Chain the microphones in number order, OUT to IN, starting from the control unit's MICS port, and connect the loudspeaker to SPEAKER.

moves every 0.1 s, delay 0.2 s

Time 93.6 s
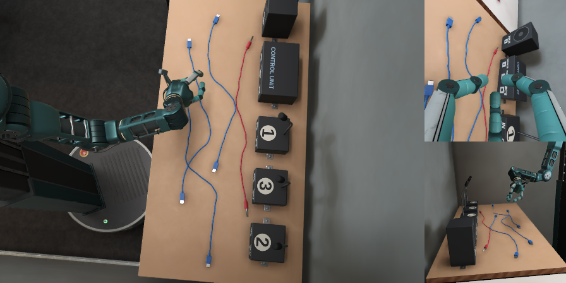C578 R485820373551553568585457469025t500478652i518510652m482510652e404792313

B568502529
B565502529
B559502526
B552501523
B542501518
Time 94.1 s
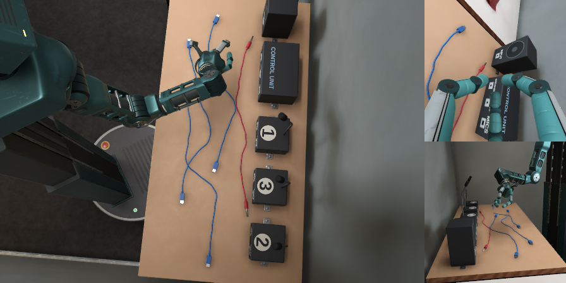C578 R509821401543553573588458479025t500478652i518510652m482510652e434792333

R498499498 B531501514
B520500509
hold
hold
hold
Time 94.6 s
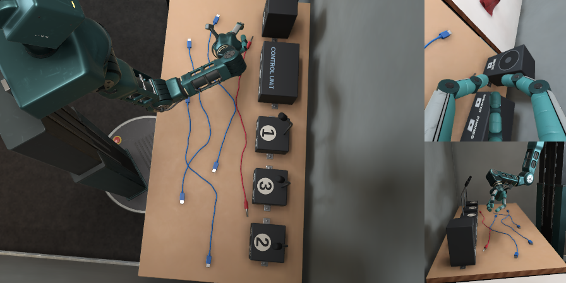C578 R520821415539553575589458483025t500478652i518510652m482510652e451792345

hold
hold
hold
hold
hold
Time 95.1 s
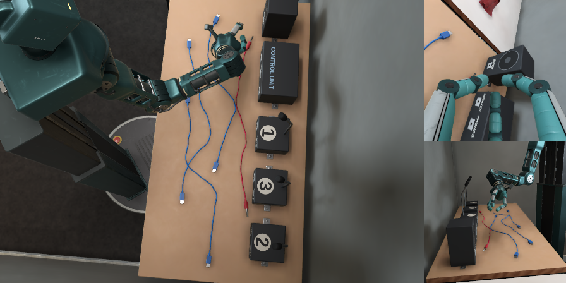C578 R519820414539553575589457483025t500478652i518510652m482510652e451792345

hold
hold
R500504500e500504500
R501511500e500510500
R500518500e500517500
